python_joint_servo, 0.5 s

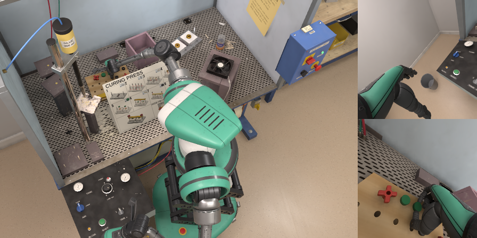R joints 64 86 -90 76 50 -52 96, 383 -705 9, 0 -2 -100, 15 -99 2, 12, tips 17 27 106, 18 64 107, 6 43 73, -10 40 65, -21 39 59. L joints 12 55 18 137 56 -99 29, 410 314 254, 0 0 -100, -100 0 0, 96, tips 15 12 123, 21 -106 124, 4 -106 125, -13 -107 122, -28 -104 102. Torso joints 244. Base. Camera 279 691 1758, -12 -50 -86, -99 17 4
right.servo_j([1.114, 1.506, -1.565, 1.319, 0.880, -0.916, 1.678])
right.gripper.move(0.012)
right.move_thumb(0.017, 0.027, 0.106)
right.move_index(0.018, 0.064, 0.107)
right.move_middle(0.006, 0.043, 0.073)
right.move_ring(-0.010, 0.040, 0.065)
right.move_little(-0.021, 0.039, 0.059)
left.servo_j([0.208, 0.951, 0.309, 2.388, 0.976, -1.725, 0.499])
left.gripper.move(0.096)
left.move_thumb(0.015, 0.012, 0.123)
left.move_index(0.021, -0.106, 0.124)
left.move_middle(0.004, -0.106, 0.125)
left.move_ring(-0.013, -0.107, 0.122)
left.move_little(-0.028, -0.104, 0.102)
torso.move(0.244)
base.move(0.000, 0.000, 0.000)

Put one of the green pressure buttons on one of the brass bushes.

right.servo_j([1.121, 1.520, -1.556, 1.336, 0.882, -0.930, 1.669])
right.gripper.move(0.000)
right.move_thumb(0.017, 0.034, 0.104)
right.move_index(0.019, 0.056, 0.104)
right.move_middle(0.006, 0.043, 0.067)
right.move_ring(-0.010, 0.040, 0.059)
right.move_little(-0.020, 0.040, 0.054)
left.servo_j([0.207, 0.951, 0.310, 2.388, 0.976, -1.725, 0.499])
